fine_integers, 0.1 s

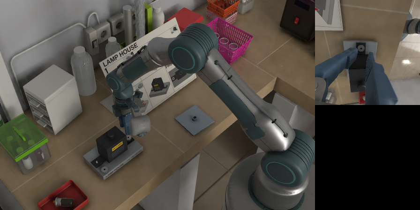R 569 199 111, -14 2 -99, -98 11 14, 28. Camera -258 677 1328, 53 -39 -75, -60 -80 0
56897,19859,11070,20259,-22761,-1709,2759

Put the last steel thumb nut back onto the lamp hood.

56547,21312,16160,17112,-25714,-879,3459
